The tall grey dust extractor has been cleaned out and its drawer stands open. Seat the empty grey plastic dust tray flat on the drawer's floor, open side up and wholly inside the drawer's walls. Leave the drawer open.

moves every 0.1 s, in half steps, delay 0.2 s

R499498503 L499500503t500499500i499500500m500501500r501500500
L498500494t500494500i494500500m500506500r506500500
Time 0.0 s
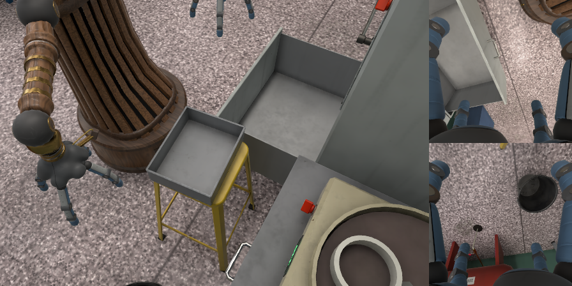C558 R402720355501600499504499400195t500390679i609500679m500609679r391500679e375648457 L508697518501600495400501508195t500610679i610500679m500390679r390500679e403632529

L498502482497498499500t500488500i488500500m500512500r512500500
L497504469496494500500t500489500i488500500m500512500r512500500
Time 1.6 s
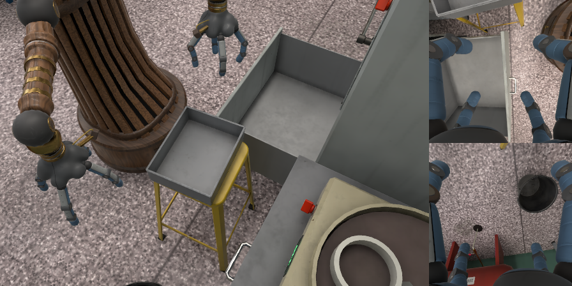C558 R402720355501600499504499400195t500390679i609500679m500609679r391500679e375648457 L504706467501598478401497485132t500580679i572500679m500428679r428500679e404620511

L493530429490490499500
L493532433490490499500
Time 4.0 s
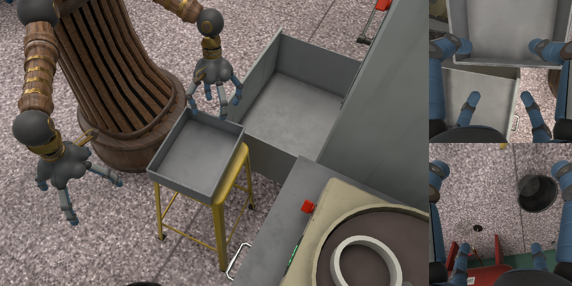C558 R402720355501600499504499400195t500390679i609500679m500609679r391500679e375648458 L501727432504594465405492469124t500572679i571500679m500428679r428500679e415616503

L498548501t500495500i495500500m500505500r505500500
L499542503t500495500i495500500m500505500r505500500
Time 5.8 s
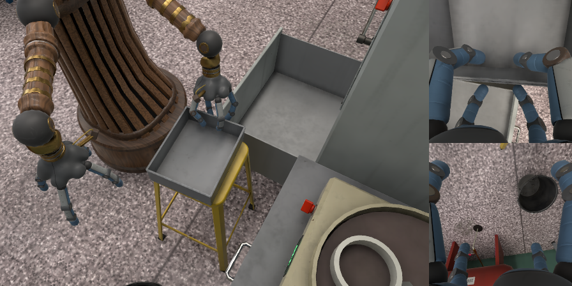C558 R402720355501600499504499400195t500390679i609500679m500609679r391500679e375648458 L500744431504594465405493470068t500541679i546500679m500453679r453500679e426627514

Lt500494500i495500500m500505500r505500500
Lt500494500i495500500m500505500r505500500
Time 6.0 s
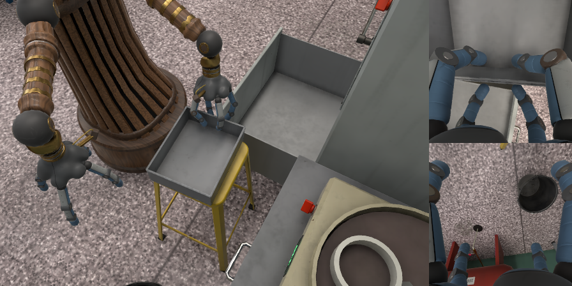C558 R402720355501600499504499400195t500390679i609500679m500609679r391500679e375648458 L500744431504594465405493470062t500538679i543500679m500456679r456500679e426627514

Lt500494500i495500500m500505500r505500500
Lt500494500i495500500m500505500r505500500
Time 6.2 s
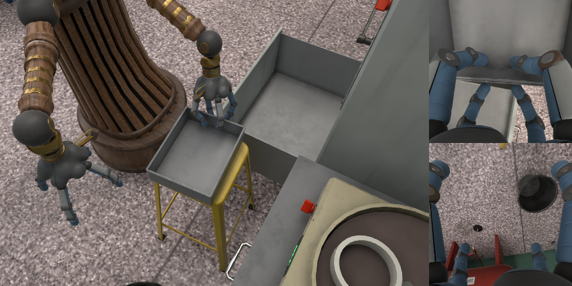C558 R402720355501600499504499400195t500390679i609500679m500609679r391500679e375648458 L500744431504594465405493470057t500535679i541500679m500458679r458500679e426627514

Lt500494500i495500500m500505500r505500500
Lt500494500i495500500m500505500r505500500
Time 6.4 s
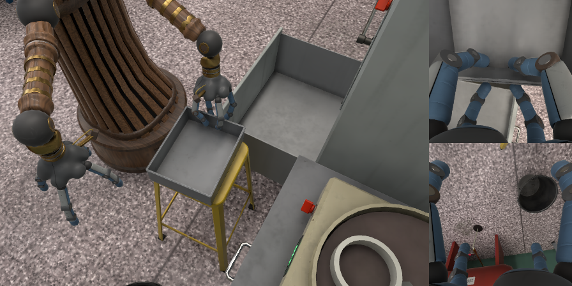C558 R402720355501600499504499400195t500390679i609500679m500609679r391500679e375648458 L500744431504594465405493470049t500530679i538500679m500462679r462500679e426627514

Lt500494500i495500500m500505500r505500500
Lt500494499i495500500m500505500r505500500
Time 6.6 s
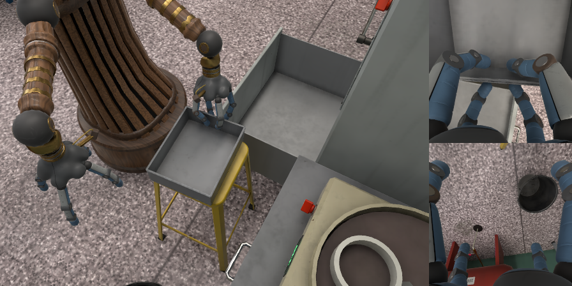C558 R402720355501600499504499400195t500390679i609500679m500609679r391500679e375648458 L500744431504594465405493470042t500527679i535500679m500465679r465500679e426627514

Lt500494499i495500500m500505500r505500500
Lt500494500i495500500m500505500r505500500
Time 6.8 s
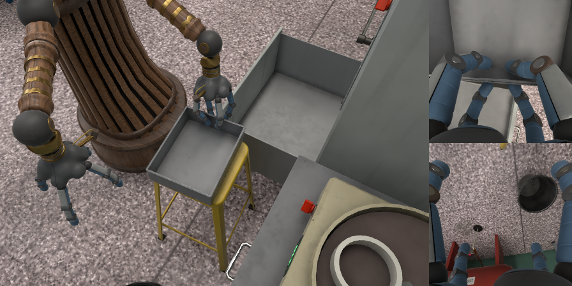C558 R402720355501600499504499400195t500390679i609500679m500609679r391500679e375648458 L500744431504594465405493470036t500523679i532500679m500468679r468500679e426627514

Lt500501500i495500500m500505500r505500500
Lt500501500i495500500m500505500r505500500
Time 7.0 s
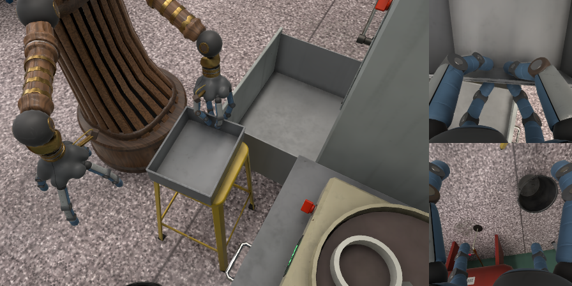C558 R402720355501600499504499400195t500390679i609500679m500609679r391500679e375648458 L500744431504594465405493470030t500520679i529500679m500470679r470500679e426627514

Li495500500m500505500r505500500
Lt500501500i495500500m500505500r505500500
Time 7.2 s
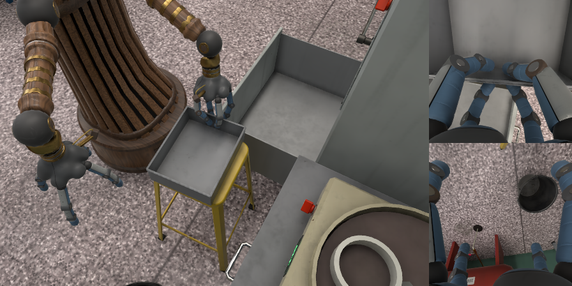C558 R402720355501600499504499400195t500390679i609500679m500609679r391500679e375648458 L500744431504593465405493470025t500518679i527500679m500473679r473500679e426627514

Li494500500m500506500r506500500
Li494500500m500506500r506500500
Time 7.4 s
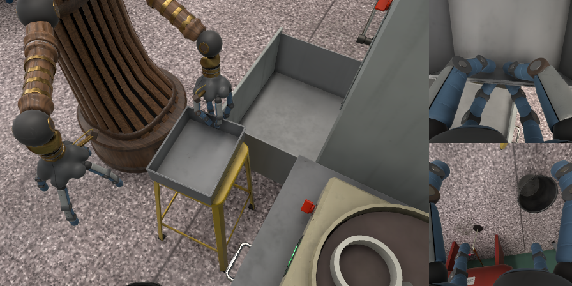C558 R402720355501600499504499400195t500390679i609500679m500609679r391500679e375648458 L500744431504593465405493469024t500520679i524500679m500476679r476500679e426627514

Li494500500m500506500r506500500
Li494500500m500506500r506500500
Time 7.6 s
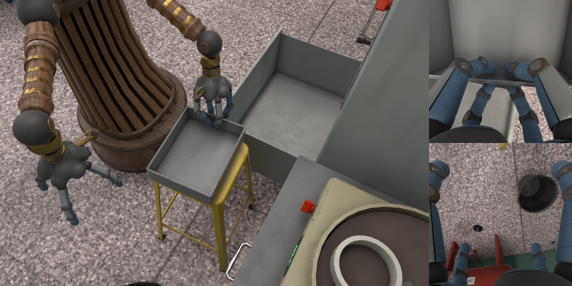C558 R402720355501600499504499400195t500390679i609500679m500609679r391500679e375648458 L500744431504593465405493469022t500520679i522500679m500478679r478500679e426627514

Li498500499m500506499r506500499
Lm500506499r506500499
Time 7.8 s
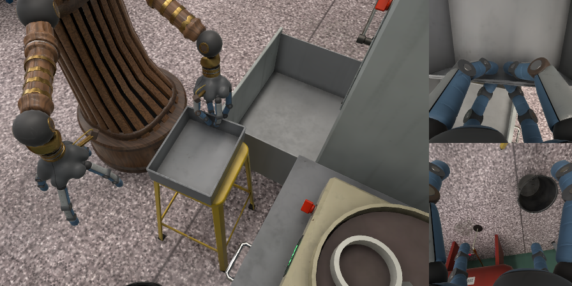C558 R402720355501600499504499400195t500390679i609500679m500609679r391500679e375648458 L500744431504593465405493470018t500520679i518500680m500482679r482500679e426627514

Lm500506499r502500499
Lt500497499i492500497m500505497r505500497
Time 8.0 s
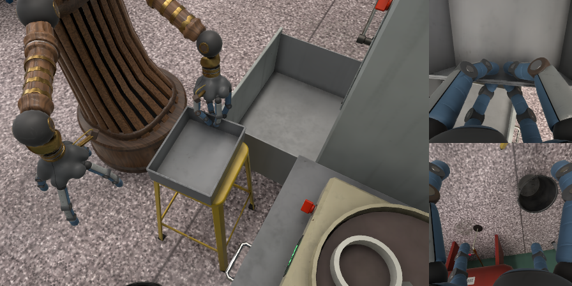C558 R402720355501600499504499400195t500390679i609500679m500609679r391500679e375648458 L500744430504593465405493470015t500520679i517500680m500485680r485500680e426627514

Lt500491495i483500491m500513491r514500491
Lt500484491i473499484m500523484r523500485
Lt500481488i469498479m501529479r529500479
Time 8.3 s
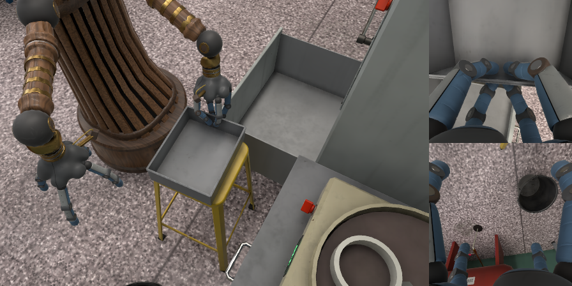C558 R402720355501600499504499400195t500390679i609500679m500609679r391500679e375648458 L500744431504594465405493470012t500520679i517501680m500488680r487500679e426627514

Lm501528480
hold
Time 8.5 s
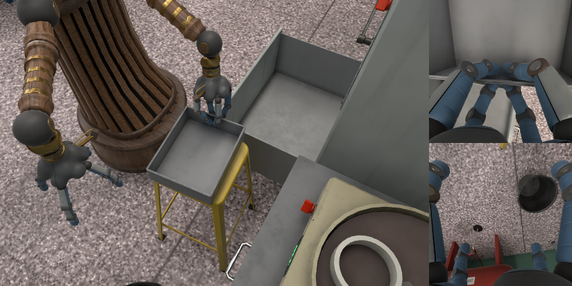C558 R402720355501600499504499400195t500390679i609500679m500609679r391500679e375648458 L500744431504594465405493469009t500517678i515502679m499489678r488500678e426627514

Li471496480
hold
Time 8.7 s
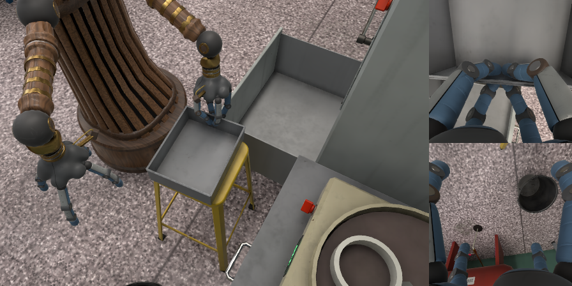C558 R402720355501600499504499400195t500390679i609500679m500609679r391500679e375648458 L500744431504594465405493469008t500517677i514502678m499489678r489500678e426627514

hold
hold
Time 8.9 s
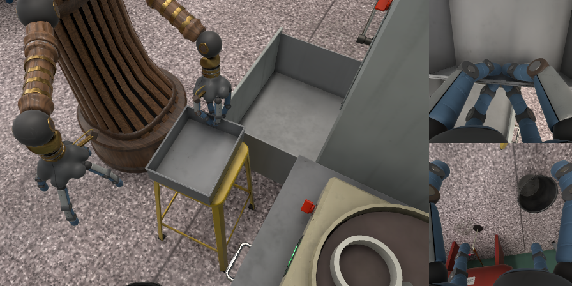C558 R402720355501600499504499400195t500390679i609500679m500609679r391500679e375648458 L500744431505594466405493469007t500516677i513503678m499489678r489499678e426627514

hold
Li471495480r528502480
L499494503
L499484506
L500470507
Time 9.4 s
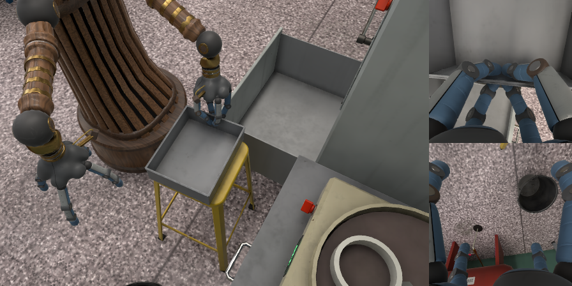C558 R402720355501600499504499400195t500390679i609500679m500609679r391500679e375648458 L500744431505594466405493469007t500516677i514502678m499489678r489499678e426627514

L500454512t500483490i471493480
L499440517
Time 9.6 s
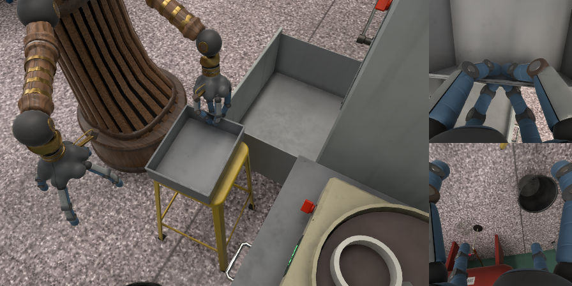C558 R402720355501600499504499400195t500390679i609500679m500609679r391500679e375648458 L500742431505594466405493469007t500516677i514503678m499489678r489499678e425627514

L499432532
L499430550i469492478r528505480
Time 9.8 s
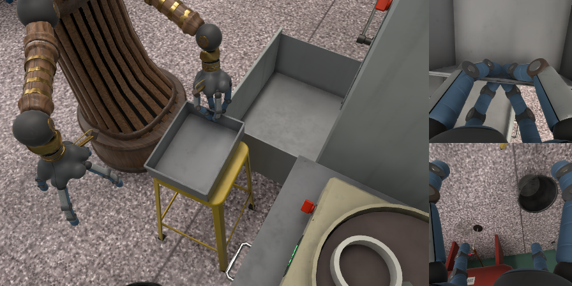C558 R402720355501600499504499400195t500390679i609500679m500609679r391500679e375648458 L500736432505594466405494469008t500517677i514503679m500489678r489498678e422627514

L499440574
L499454593
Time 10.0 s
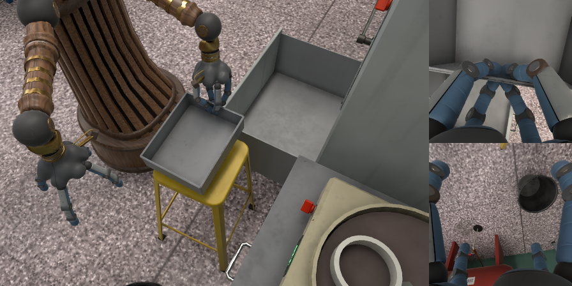C558 R402720355501600499504499400195t500390679i609500679m500609679r391500679e375648458 L500729436505594466405494469007t500516677i515503679m500489678r489498678e417627516

L499472604i469490478r528506480
L500486609498502504500
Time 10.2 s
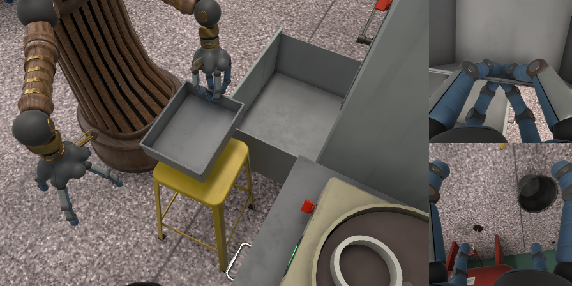C558 R402720355501600499504499400195t500390679i609500679m500609679r391500679e375648458 L500723445505594466405494469007t500516677i515503679m500489678r489498678e411629520

L501492610
L501492610
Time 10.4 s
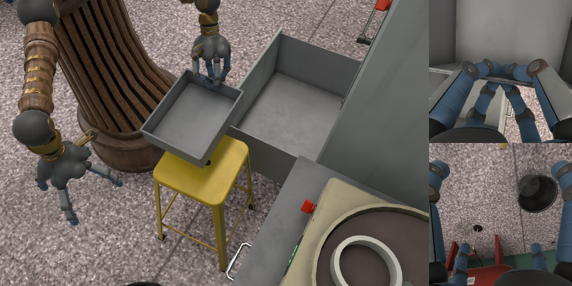C558 R402720355501600499504499400195t500390679i609500679m500609679r391500679e375648457 L500721457505594466405494470007t500516677i515503679m500489678r489498678e406632527

L503492609498502501500t499484490i468489477r528507480
L507492609
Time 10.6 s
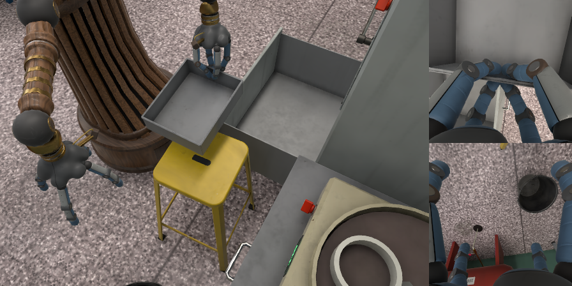C558 R402720355501600499504499400195t500390679i609500679m500609679r391500679e375648457 L500720466505594465405494470007t500516677i515503679m500489678r489498678e403634533

L522494607
L539494603t499484490i468488477r528508480
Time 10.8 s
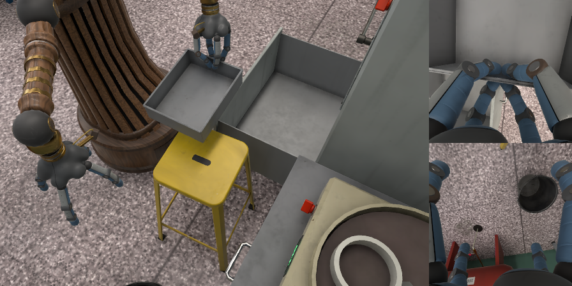C558 R402720355501600499504499400195t500390679i609500679m500609679r391500679e375648457 L500719481505594465404494471007t500516677i515503679m500489678r489498678e400635538

L559496593498500504500e550524523
L572496580e568528526
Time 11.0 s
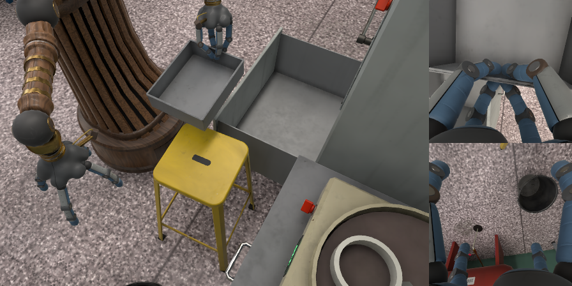C558 R402720355501600499504499400195t500390679i609500679m500609679r391500679e375648457 L503719492505594466404495471007t500516677i515503679m500489678r489498678e399636541

L584498570e583534538
L590498557t499484490i468487477r528509480e593534550
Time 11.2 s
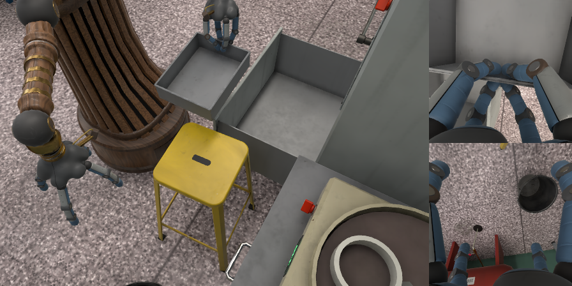C558 R402720355501600499504499400195t500390679i609500679m500609679r391500679e375648457 L510718502504594466404494471007t500516677i515503679m500489678r489498678e404639544

L590496542497502502500e598530561
L589498532
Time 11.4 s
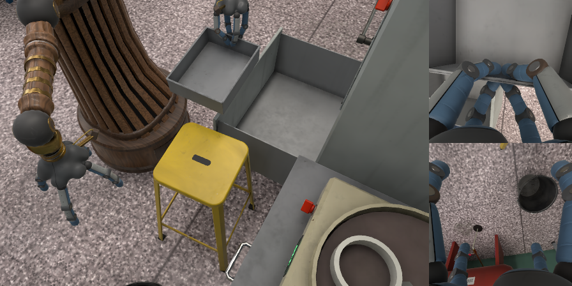C558 R402720355501600499504499400195t500390679i609500679m500609679r391500679e375648457 L520719508504594466404494471007t500516677i515503679m500489678r489498678e412643548

L574498524t499484490i468486476r528510480
L555498515
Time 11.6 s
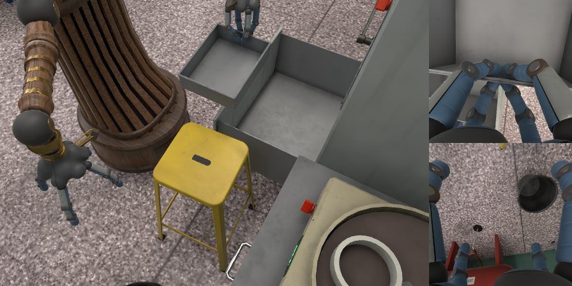C558 R402720355501600499504499400195t500390679i609500679m500609679r391500679e375647457 L530718512503594466404493472007t500516677i514502679m500489678r489498678e423646555

L541498509
L539498509
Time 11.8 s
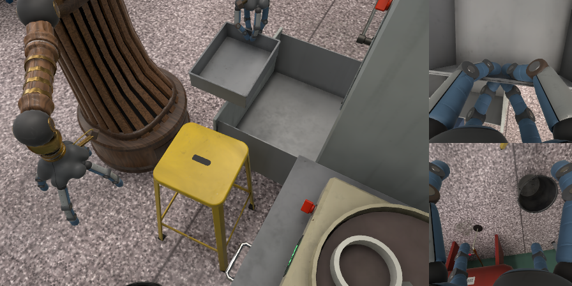C558 R402720355501600499504499400195t500390679i609500679m500609679r391500679e375647457 L537719514503594467404493472007t500516677i514502679m499489678r488498678e434648564

L539498509t499486491i468487477r528503480
L546498506
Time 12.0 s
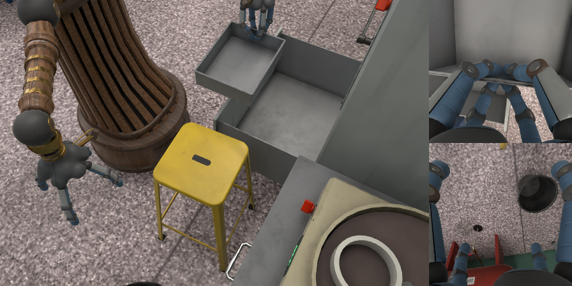C558 R402720355501600499504499400195t500390679i609500679m500609679r391500679e375647457 L543719515503594467404493472007t500516677i514502679m499489678r488498678e441649573

L557498504t499487492r528502480
L564496504r528504480
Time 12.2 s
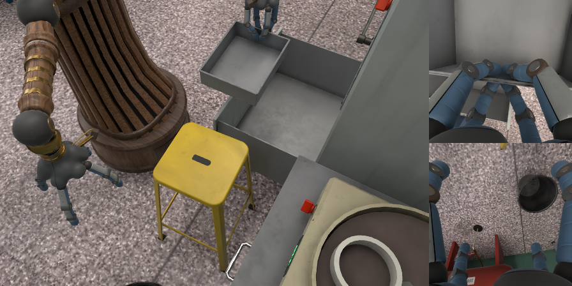C558 R402720355501600499504499400195t500390679i609500679m500609679r391500679e375647457 L547719516503594467404493472007t500516677i514502679m499489678r488498678e448649582

L572496502
L588498501
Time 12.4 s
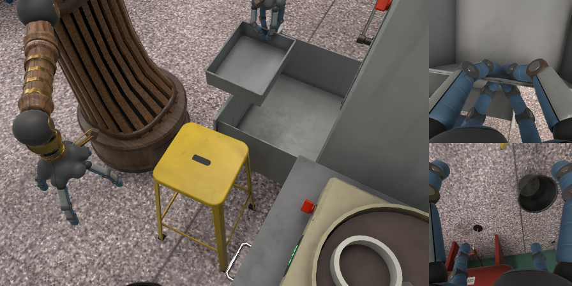C558 R402720355501600499504499400195t500390679i609500679m500609679r391500679e375647457 L554720517503594467404493472007t500516677i515502679m500489678r488498678e459646591

L599498499
L599498497496502500500e613446500
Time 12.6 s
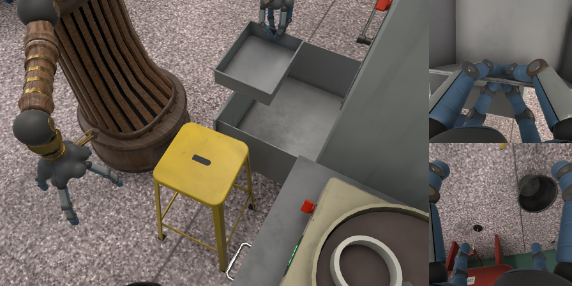C558 R402719356501600499504499400195t500390679i609500679m500609679r391500679e375647457 L560720517503594467404493472007t500516677i514502679m500489678r489498678e469643595

L588496494e596450484
L574494494494500499500i468487476r528502480e571460474
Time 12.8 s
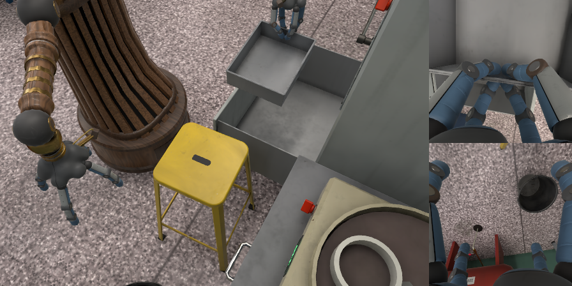C558 R402719355501600499504499400195t500390679i609500679m500609679r391500679e375647457 L574721517502594467404493472007t500516677i514502679m499489678r488498678e482638596

L556494495r528505480
L543494497
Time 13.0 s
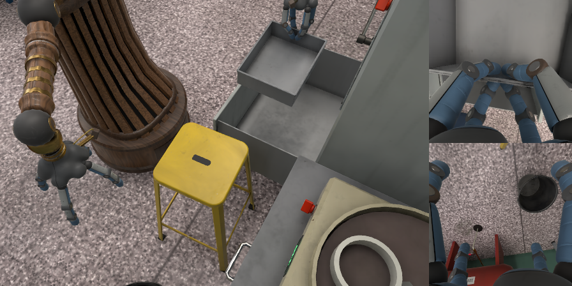C558 R402720355501600499504499400195t500390679i609500679m500609679r391500679e375648457 L582721517502594467404493473007t500516677i514502679m499489678r488498678e494632595

L528496496
L512496497i468486476r528504480
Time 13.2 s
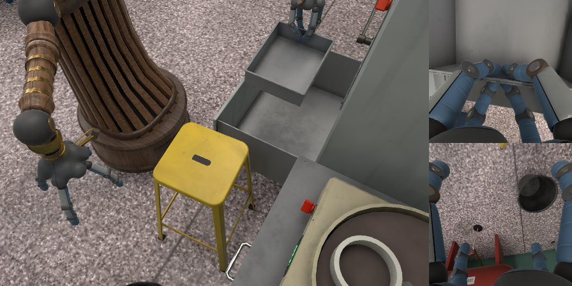C558 R402719355501600499504499400195t500390679i609500679m500609679r391500679e375648457 L590721517502594466404493473007t500516677i514502679m499489678r488498678e500628592

hold
hold
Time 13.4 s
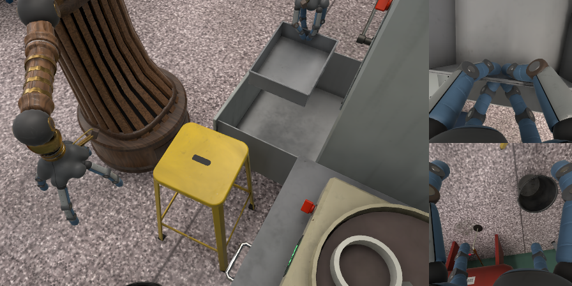C558 R402719356501600499504499400195t500390679i609500679m500609679r391500679e375648457 L593721516503594466404493473007t500516677i514502679m499489678r488498678e503626591

Lt500488493r529505480
L498496501494500502500
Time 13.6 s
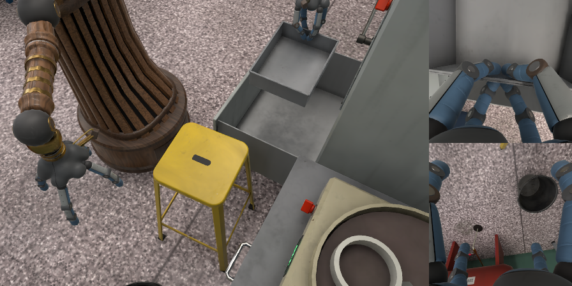C558 R402720356501600499504499400195t500390679i609500679m500609679r391500679e375648457 L593721516503594466404493473007t500516677i514502679m499489678r488498678e503626590

hold
R498502501 L497498502
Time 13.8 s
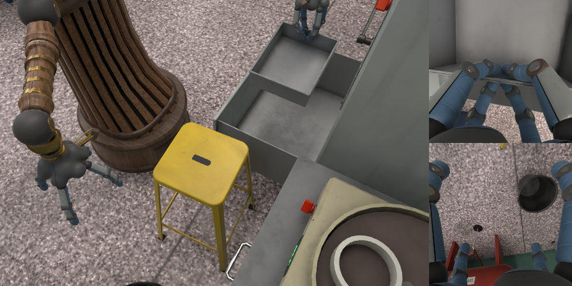C558 R402719356501600499504499400195t500390679i609500679m500609679r391500679e375648457 L593721516503594466404493473007t500516677i514502679m499489678r488498678e503626590

R498506501e501508497 L496504500t500489493i468488476r528502480e507502496
R498514501e501516497 L497512499e508512497
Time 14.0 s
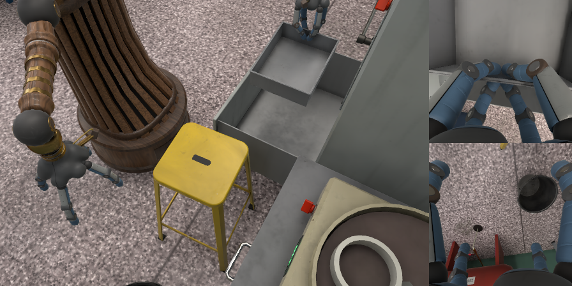C558 R402720356501600499504499400195t500390679i609500679m500609679r391500679e375648457 L593721516503594465404493473007t500516677i514502679m499489678r489498678e503626590

R498522501e502524496 L498518501497500502500e507520496
R498528501e502530496 L499524503t500488493i468486476r529505480e505526497
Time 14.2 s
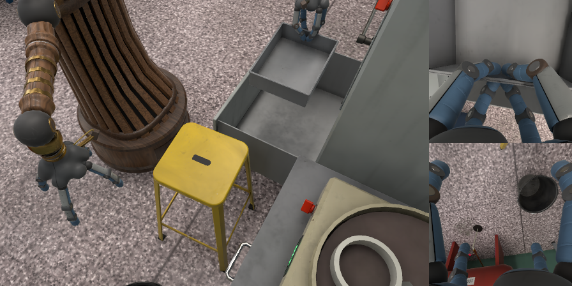C558 R402721356501600499504499400195t500390679i609500679m500609679r391500679e375648457 L593722516503594465404493473007t500516677i514502679m499489678r489498678e503626591

R500534500e501536497 L497530502e505532497
R498540501e500538496 L496536500t500489494i468488476r528502480e505536497
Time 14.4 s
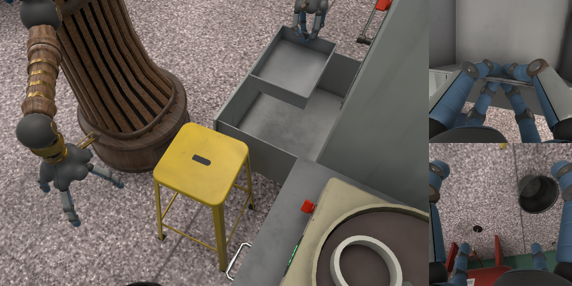C558 R402723356501600499504499400195t500390679i609500679m500609679r391500679e375651457 L593724516503594465404493473007t500516677i514502679m500489678r488498678e503629590

R497546499e501540497 L498542501t500488493i468486476r529505480e506536494
R498548501e502540496 L498546501t500489494i468488476r528502480e507536493
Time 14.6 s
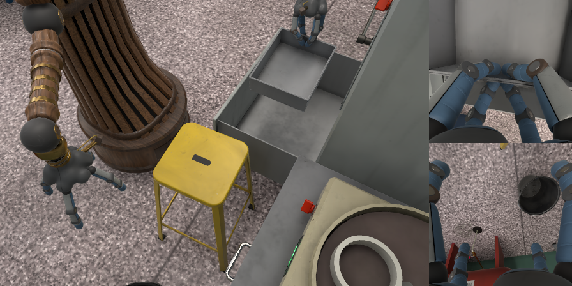C558 R402728356501600499504499400195t500390679i609500679m500609679r391500679e375655457 L593730516503594465404493473007t500516678i514502679m499489678r489498678e503633590

R500544500e501540497 L498542501t500488493i468486476r529505480e506536494
R498538501e501540497 L497534502t500489494i468488476r528502480e505538497
